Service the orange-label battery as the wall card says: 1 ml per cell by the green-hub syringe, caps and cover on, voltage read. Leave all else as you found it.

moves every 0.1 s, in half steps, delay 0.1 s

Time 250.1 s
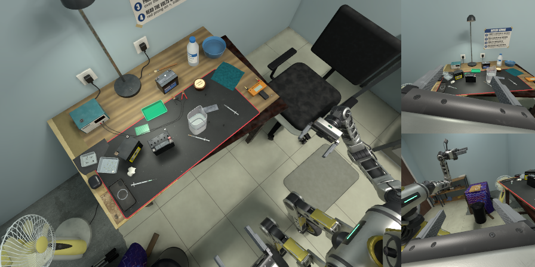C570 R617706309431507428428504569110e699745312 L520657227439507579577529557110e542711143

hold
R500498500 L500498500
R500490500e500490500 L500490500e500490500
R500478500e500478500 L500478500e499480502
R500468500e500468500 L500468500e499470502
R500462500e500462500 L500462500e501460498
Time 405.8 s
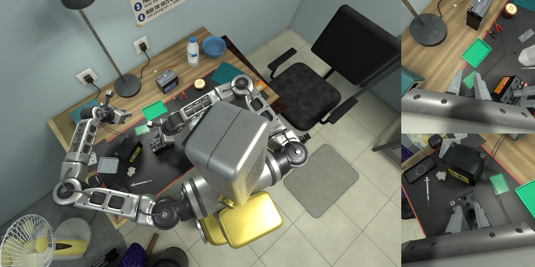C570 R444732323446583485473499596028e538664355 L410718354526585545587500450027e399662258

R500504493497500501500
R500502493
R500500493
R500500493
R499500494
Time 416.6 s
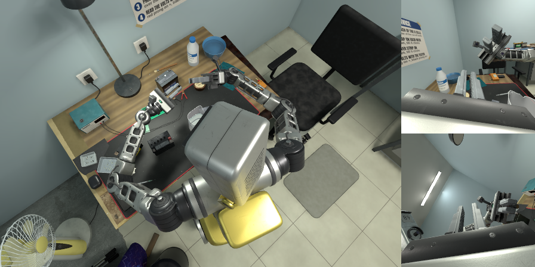C570 R487674370416462461447571546019e592705351 L475694376571491570568535436009e417710269

R493502493 L520446456532512488500
R494502494 L518442459532512488500
R494500494 L517446463529512489500
R496500495 L514454468526510491500
R497500498 L510466475519508493500
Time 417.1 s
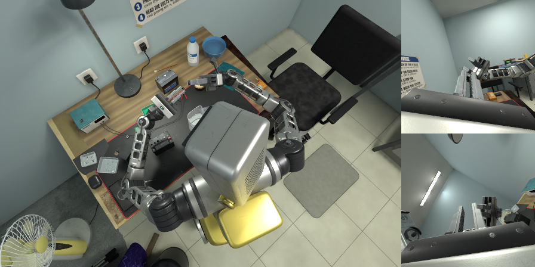C570 R485675368416462461447571546019e592706351 L480679364575464555566547441009e427722266

R497500498 L507478483513506495500
L503490492
hold
hold
R497500498
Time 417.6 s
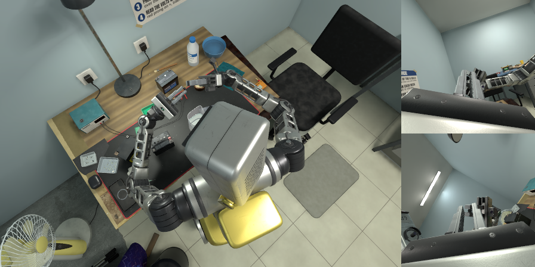C570 R485675367416462461447571546019e591706351 L481674360576455548565550443009e431724267

R493498496
R490498491
R486498488
R486500488
R488500489
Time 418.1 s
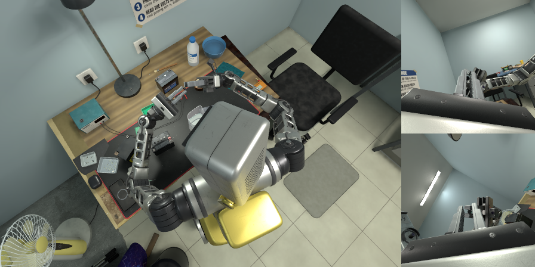C570 R482674365416462461446571546019e590706351 L481674360576456548565550443009e431724267

R492500490
hold
R498500499
R498500499500500500497
hold
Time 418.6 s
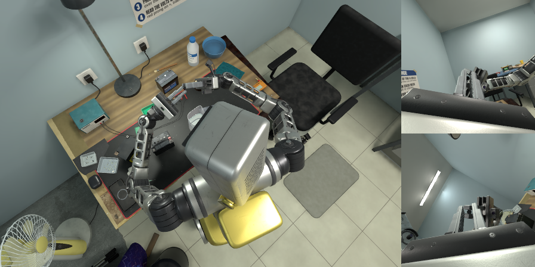C570 R481674364416462461447571546019e589707351 L481674360576456548565550443009e431724267

R500500500500500500497
hold
R500500500500500500497
R500500500
R500500500500500500497
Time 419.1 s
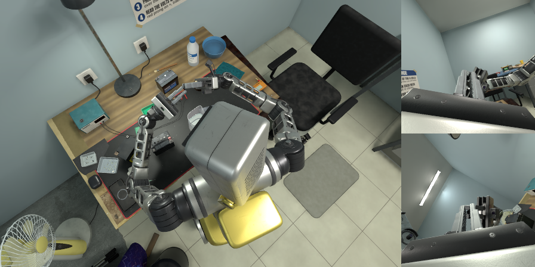C570 R481674364416462461447571546011e589707351 L481674360576456548565550443009e431724267

hold
hold
hold
L500500500500500500511
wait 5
R507502507 L492500490
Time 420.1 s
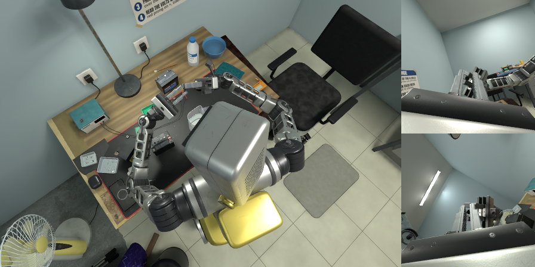C570 R481674364416462461447571546010e589707351 L481674360576456548565550443020e431724267

R513504513503498499500 L481502482497500501500
R509510511507498497500 L465510476491500506500e463484465
R501520506513496495500 L451518476488500511500e450472459
R486532488523494491500 L440528481481500514500
R471538471530492491500 L435534490475502519500
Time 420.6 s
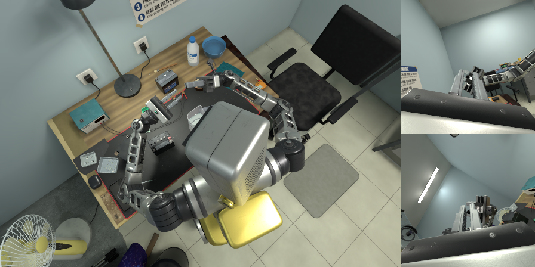C570 R482677366416466457447569549010e589705352 L474676355578462550563550440020e424721260

R460540459533492491500 L433538496471502521500
R455540453534492489500 L431536499470502523500
R453536449535492487500 L431532499470502523500
R449534446535492487500 L428526500470502523500
R449532446535492487500 L425520500470502523500
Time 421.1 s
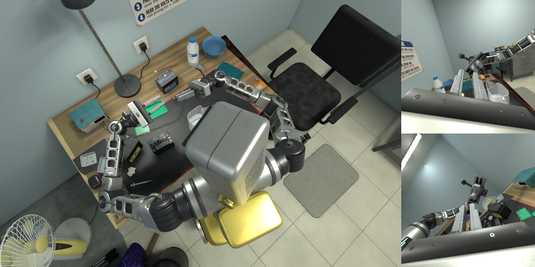C570 R473686356418487445449558563010e582702355 L458685354583488555554544428020e410706253

R449530446532492488500e463468519 L423518499470502523500
R451530448532492488500 L423516499470502523500
R450530449535492487500 L423514499470502523500
R451532450535492487500 L422514498470502523500
R453534451534492489500 L425518497470502523500
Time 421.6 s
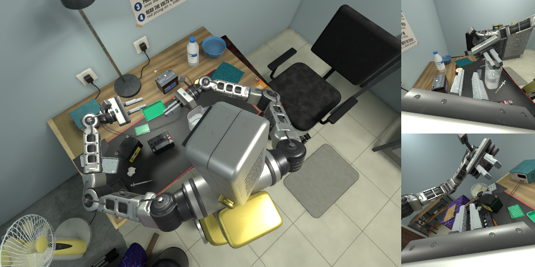C570 R458696340423517439448539576010e571694359 L435691353582525551544530415020e404693256

R457542456534492489500 L436528498470502523500
R461550461535492487500 L445540499470502523500
R466558465535492487500 L457554500470502523500
R471564468534492489500 L467564499470502523500
R475568473532492488500 L477566499473502523500
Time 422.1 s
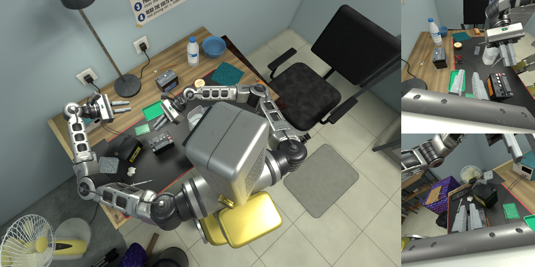C570 R447708328431545443445519581010e557685360 L418700352575555538537513408020e403684266

R475568476532494488500 L481560499477500520500
R480566479528494490500 L486544500483500515500
R485560483522494493500 L490528500487500508500
R491548492512498496500 L494514501
R496532495507500497500 L500504500
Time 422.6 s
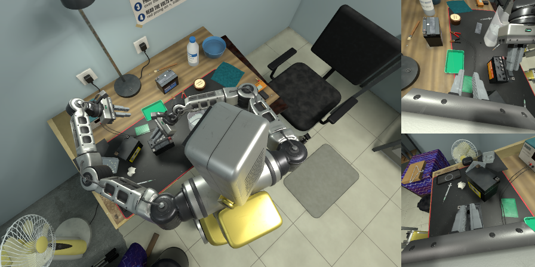C570 R441726322440565454441502580010e545682357 L413714352565572525535500406020e405682273

R499516497
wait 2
R500500500
hold
R500506500
R500510500
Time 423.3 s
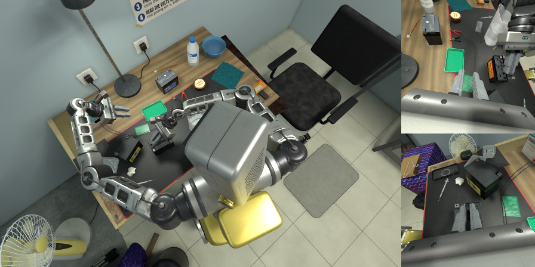C570 R440731321440567456441500580010e544683356 L413714352565572524536500407020e405683273

R500512500
R499510502
R497506498501500498500
R495502497503498495500
R495502497511498488500
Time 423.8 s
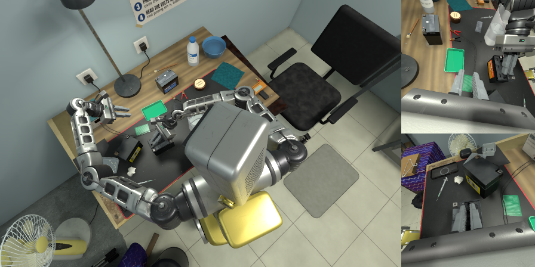C570 R440733321441567456441500580010e543684356 L413714352565572524536500407020e405683273

R497504498516500480500
R498504499517502478500
R500504500515500478500
R500504500509500487500
hold
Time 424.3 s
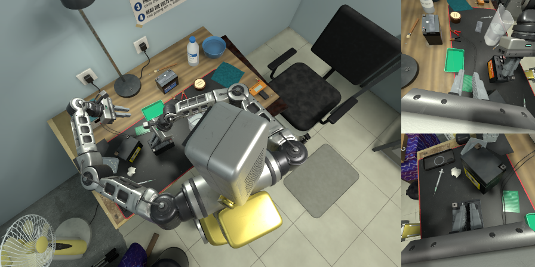C570 R439734321453581465440500580010e535675353 L413714352565572524536500407020e405683273

hold
R500500500500500500505
hold
hold
hold
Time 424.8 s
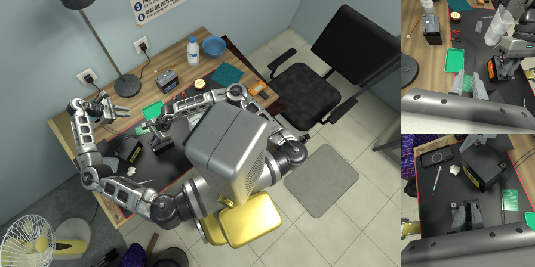C570 R439734321455583467440500580014e534674353 L413714352565572524536500407020e405683273

hold
hold
R498496499
R497492501499500502486
hold
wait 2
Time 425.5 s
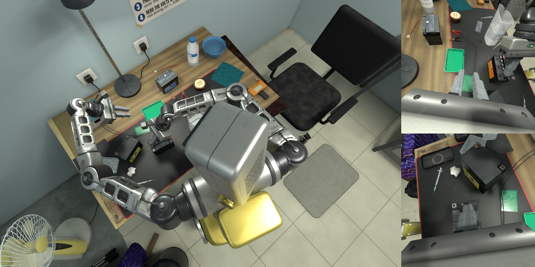C570 R439733321454582466440500580000e534674353 L413714352565572524536500407020e405683273

hold
R500504500
R500508500
R500514500
R500518500
R500522500
R500526500499498497500
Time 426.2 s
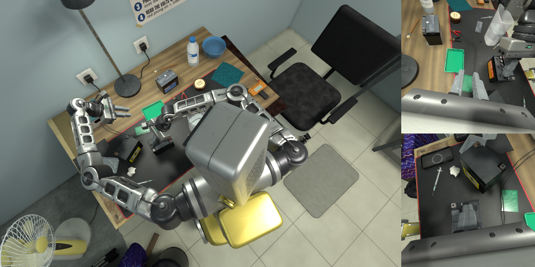C570 R439734321453582466441499580000e534675353 L413714352565572524535500407020e405682273

R500524500
R500520500
R500506500
R500492500
R500480500
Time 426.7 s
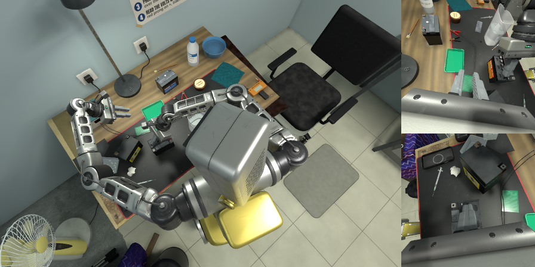C570 R439734321454582465440500580000e534676352 L413714352565572524536500407020e405683273

R501474498
R500484500
hold
R500500500
hold
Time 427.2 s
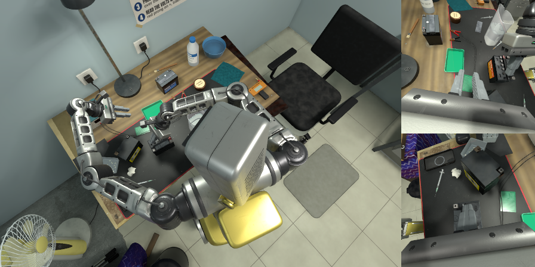C570 R439730321455582466440500580000e534673353 L413714352565572524536500407020e405683273

R502498501
R502490504 L504502501500502500500
R507478507500502500500 L511504502500504500500
R520464516e523468516 L519508503501506503500
R535452526500504500500e538462523 L527512503501508503503
R548446540500506500500 L535514505500512500500
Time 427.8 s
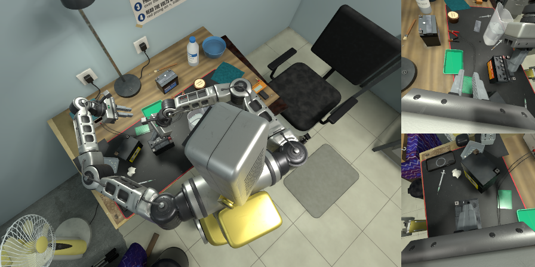C570 R442724324454582466441500581000e536669355 L416715353565572522532500405022e406683273

R560442548500506500500 L543516505500514500500
R566444552500506500500 L550522505499516502500
R568444553500506500500 L553522507501518503500
R568448556500506500500 L558522508501518503500
R568454556500506500500 L559522509500518500500
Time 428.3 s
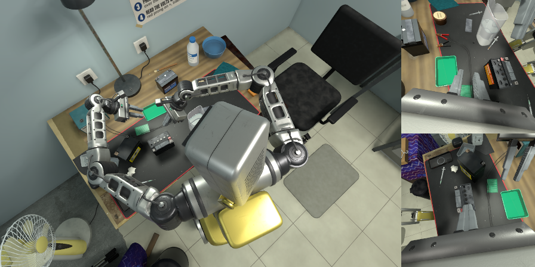C570 R459709337452582470446500584000e555661362 L429720354567573513518500402023e408686277

R573464556498506499500 L558522508500518500500
R575474560498508499500 L556524506501518503503
R577486561500508500500 L559522506501518503500
R578496563501506498500e575498495 L559522506499518502500
R580500564500506500500 L556522506499518502500
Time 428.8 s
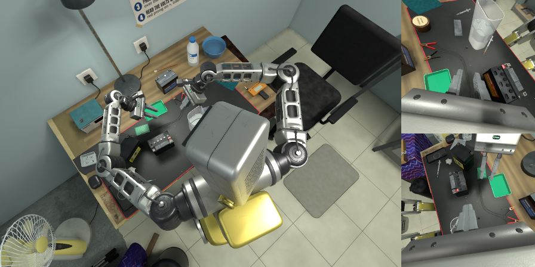C570 R477701352450582472452500588000e577658364 L443726356567574502503501400026e413689283

R581500566500506500500 L555522508502520501500
R582502565500506500500 L558522508502520501500
R580502564500508500511 L558524508499518502500
R573508559500508500500 L556522506499518502500
R565518554499506497516 L556522506501518503503
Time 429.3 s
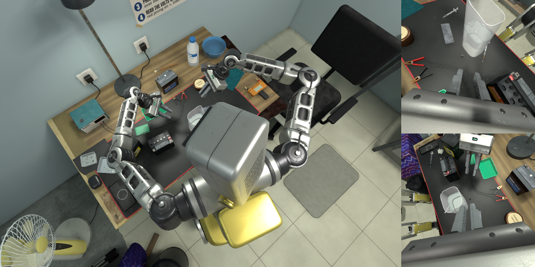C570 R501701371447582476458499591011e596661361 L460733358565575489483500401026e420692292

R551538542499506497500 L555522508501518503500
R534558528500508500515e523518491 L555522508502518501500
R519582515500508500500e515522496 L552524506502516501500
R506596506500506500510 L547528505499516502500
R500602500500506500500 L540528505499514502500
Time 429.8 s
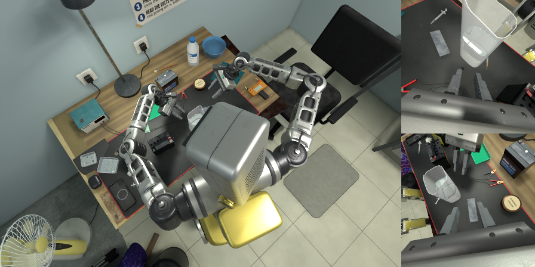C570 R511717380447582479464500593052e604666358 L475739360561576479467500406029e430694300

R500602500500508500500 L534526506502510501500
R500592500 L524524504502506501500
R500578500502504501500 L518520502500506500500
R500558500 L509514501
R500536500500502500500 L504510501
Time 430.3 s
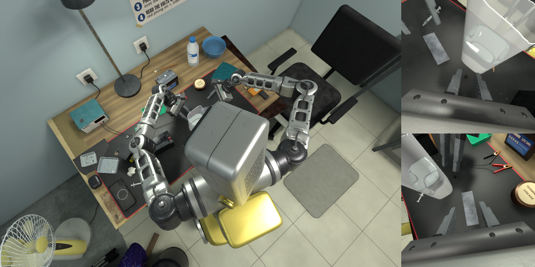C570 R511741380445582482469500595052e603676358 L482746361559576473459500409029e439695305

R498516499 L500506500
R500506500
hold
hold
L500504500500502500497
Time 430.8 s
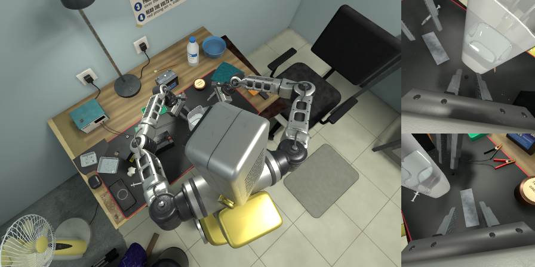C570 R511745380445582482469500595052e603679358 L482747361559577473459500409029e440695305

L501508498
L504512498500504500497
L504518498500508500500
L504520498500508500497
L502520497500506500500
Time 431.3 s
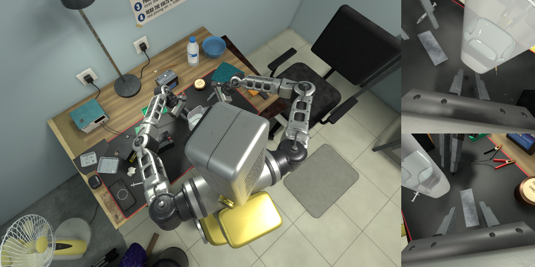C570 R511745380445582482469500595052e603679358 L483750361558576471455500411020e442696306

L503518495500504500497
L505516496
L506510499
L503506499
hold
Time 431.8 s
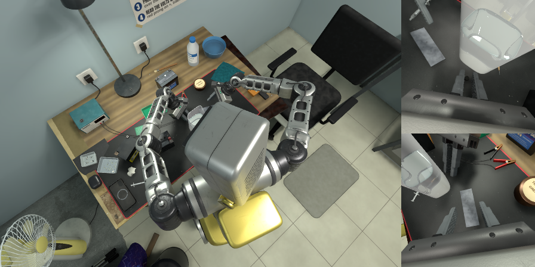C570 R511745380445582482469500595052e603678358 L484754360557576469453500412017e445697307

hold
L500498500502500501497
hold
L500500500500500500497
hold
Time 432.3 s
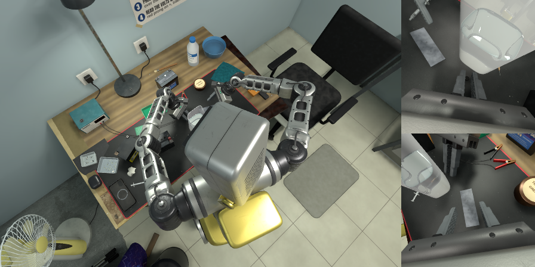C570 R511745380445582482469500595052e603678358 L484754360556577470453500412014e444697307

L500500500500500500497
hold
hold
hold
L494490508
L487476515
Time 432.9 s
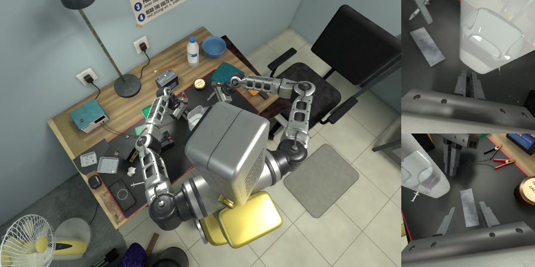C570 R511745380445582482469500595052e603679358 L484754360556577470453500412010e444697307

L481456521498498499500
L475440522499492497500
L474422514501484496500
L472410503501478496500
L475402490500472493500
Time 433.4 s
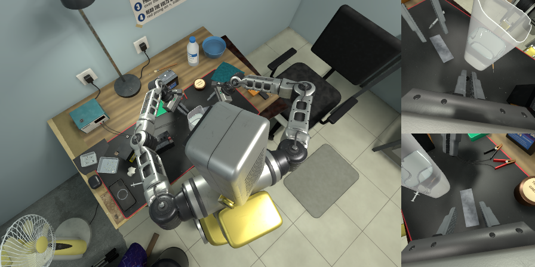C570 R511745380445582482469500595052e603678358 L478738365561575475460501408010e441691308

L481398482501466491500
L480398477501464491500
L478400475500464490500
L474412470500464490500
L467428463501466491500
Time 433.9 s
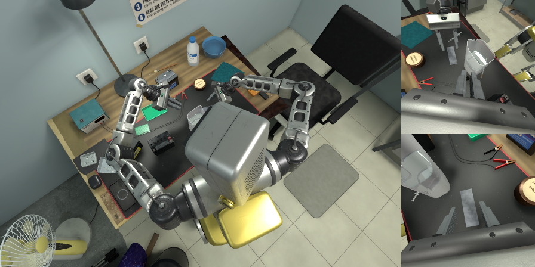C570 R511745380445582482469500595052e603679358 L472713360570572495488504401010e421688294

L456452451501466491500
L447472440500466490500
L439488430500466490500e445496381
L434498426501466491500
L434506426500466493500
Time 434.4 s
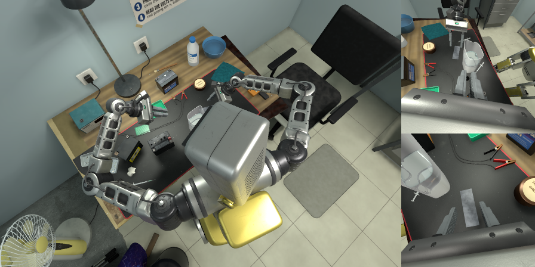C570 R511745380445582482469500595052e603678358 L460701346573566520522505403010e405687268

L436514430500468493500
L445532439501466491500
L451552448501466491500
L460572456500466493500
L466584465500468493500
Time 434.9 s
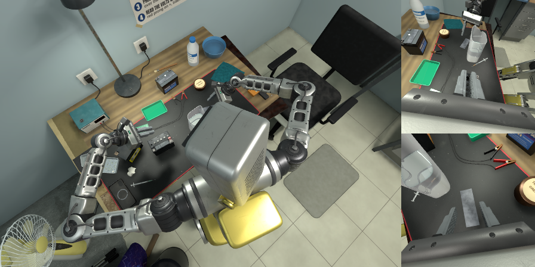C570 R511745380445582482469500595052e602678358 L443710327566559546555503417010e400680233

L473586472500472493500
L478576478501478496500
L486558485501486498500
L493538493
L497518498500498500500
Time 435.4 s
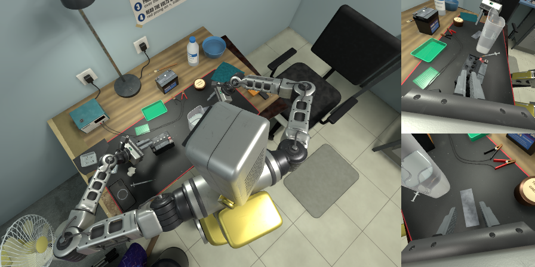C570 R511745380445582482469500595052e603678358 L438729320558556559571500429010e402673221

hold
hold
hold
L501506498
L502510497
L502512497
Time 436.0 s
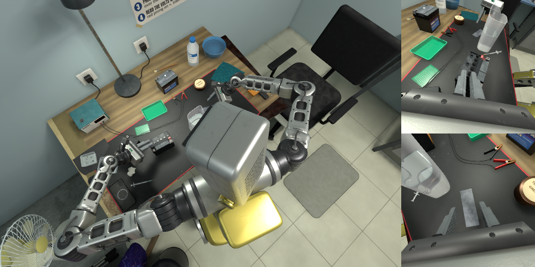C570 R511745380445582482469500595052e602678358 L438731320558556559571500430010e402673221

L500510500
L501506503497498501500
L504502505494498506500
L507502504489500512500
L505504503483502518500
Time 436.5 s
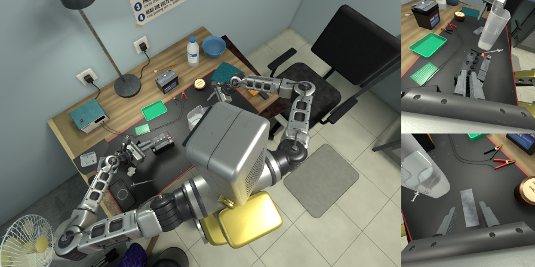C570 R511745380445582482469500595052e602678358 L438733320556560557572500430010e402674221

L503504502480502518500
L502506501482500517500
L500504500489498509500
hold
hold
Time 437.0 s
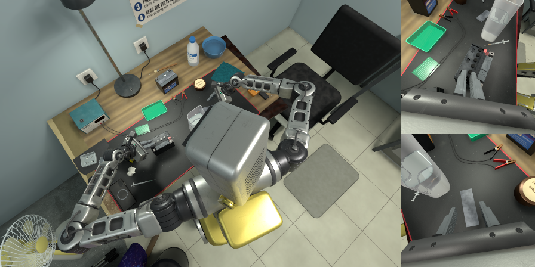C570 R511745380445582482469500595052e602678358 L438734321547574548571500430010e401677225

L500502500500500500505
L500500500
L501500498
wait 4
L500496500
L499494502500502500486
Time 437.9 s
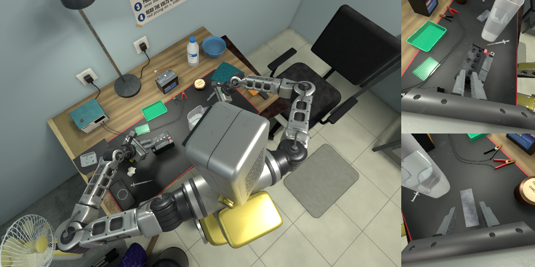C570 R511745380445582482469500595052e602678358 L438734321547574548572500430014e401677225

hold
hold
L500502500
L500506500
L500514500
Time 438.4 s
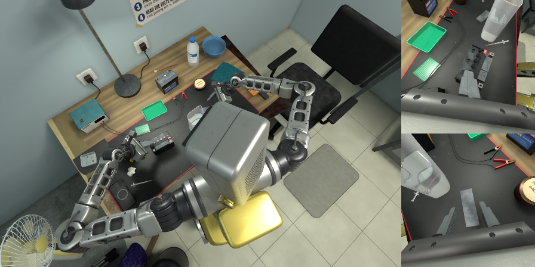C570 R511745380445582482469500595052e602678358 L438733321548574548571500430000e401677225

L498520499
L499524497
L499526497
hold
L499522497
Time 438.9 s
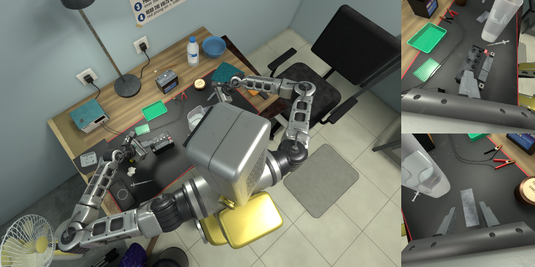C570 R511744380445582482469500595052e602678358 L438734321548573549571501430000e402677225

L501508496
L500492493
L501482496
L500476500
L500484500
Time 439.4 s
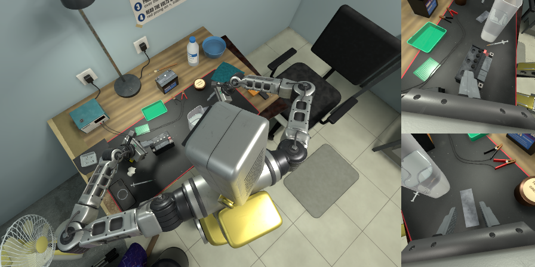C570 R511745380445582482469500595052e602679358 L438732321548574548571500430000e401676225

hold
hold
hold
R497508498500500500497
R491518496500500500496
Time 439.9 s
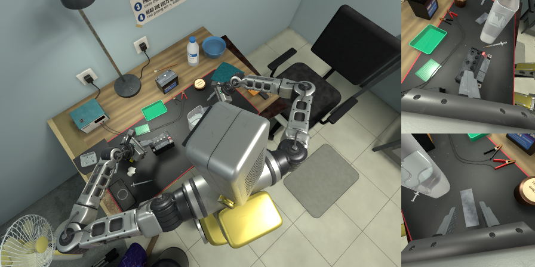C570 R511745380445582482469500595050e603678358 L438730321548574548571500430000e401676225

R485530494
R483536493
R487534494
R492526497
R497516498
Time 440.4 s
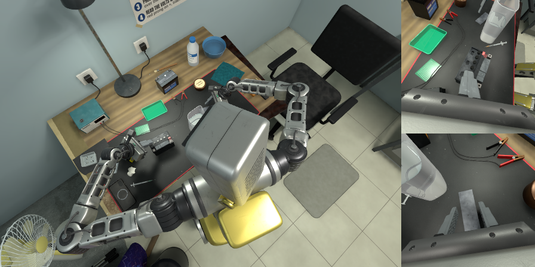C570 R507753378445582482469500595048e599682359 L438730321548574548571500430000e401676225

R500508500
R500504500
hold
hold
R500500500500500500496
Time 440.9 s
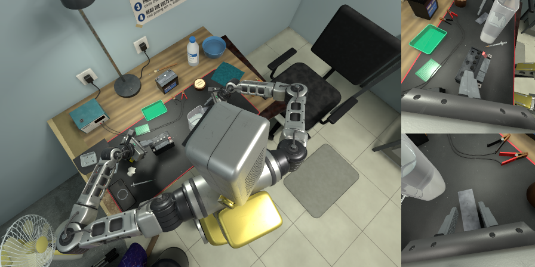C570 R507754378445582482469500595048e598683359 L438730321548574548571500430000e401676225

hold
R500500500500500500496
hold
R500500500500500500496
hold
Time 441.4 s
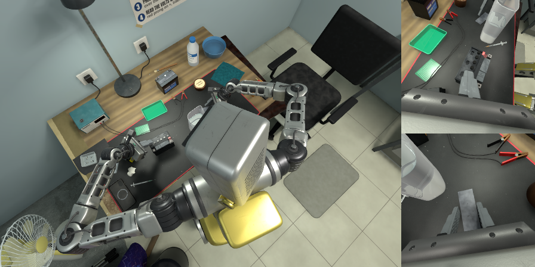C570 R507754378445582482469500595036e598683359 L438730321548574548571500430000e401676225

R500500500500500500496
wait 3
R499488502 L498488499500500500530
R496474502 L492476497
R484458509500498500500 L477464492500498500500
R470448516e477474513 L460456485500494500500
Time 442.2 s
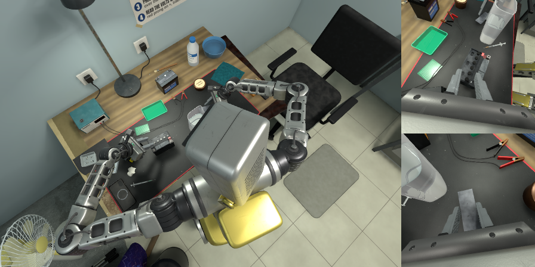C570 R507752378445582482469500595036e598682359 L437728320548574548571500430030e401674224

R453440524500496500500 L436458476500492500500
R439438529501496498500 L419464470500490500500
R432438533501496498500 L410468466500490500500
R427440537500496500500 L406472463499490502500
R424442538500496500500 L413474465499490502500e513474477
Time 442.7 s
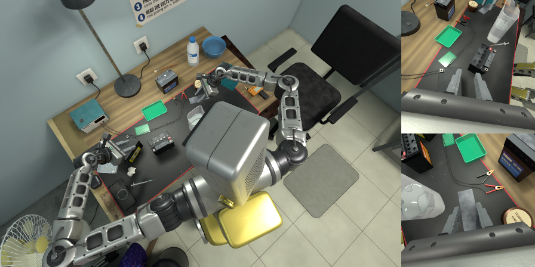C570 R491734386447582480465500594036e586676363 L417716312543574552577500436030e404662215

R423442535502496501500 L424478470500490500500e511486481
R426446525502496501500 L444484479
R424456512500496500500 L466492486500496500500
R423470492500494500500 L483498493
R421480471
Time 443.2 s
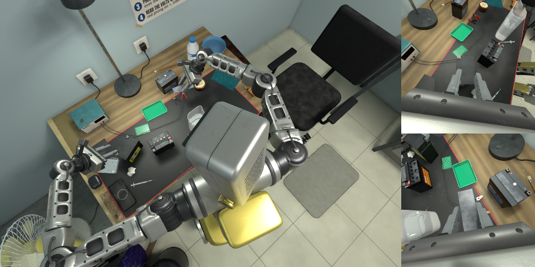C570 R471721392448582477461500592036e561671364 L401712306539574554581500441030e407657211

R422492452502496501500 L500500500
R422498440500496500500
R423500436500496500500
R427502434500496500500
R438504427500494500500
